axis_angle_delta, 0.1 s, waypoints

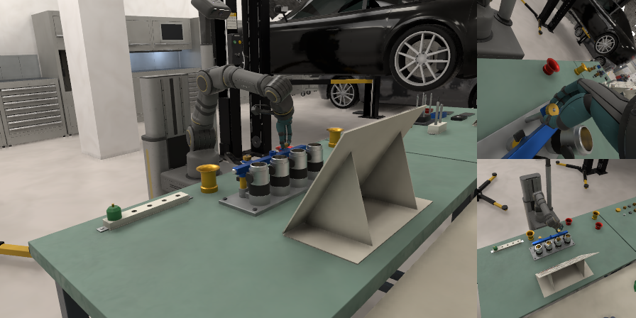R 450 28 121, 1 0 -100, -39 92 -1, 22, tips 13 21 104, 18 56 105, 3 56 105. Base. Camera 1188 -921 419, -68 68 -28, 71 70 -4

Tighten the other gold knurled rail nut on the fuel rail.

position: 0.0 -0.1 0.2; rotation: 0.01 0.06 1.00 8.5; gripper: 2.0; thumb: 0.0 -0.2 0.0; index: 0.0 -0.5 0.0; middle: 0.0 -0.4 0.0
base: -0.1 0.0 0.0
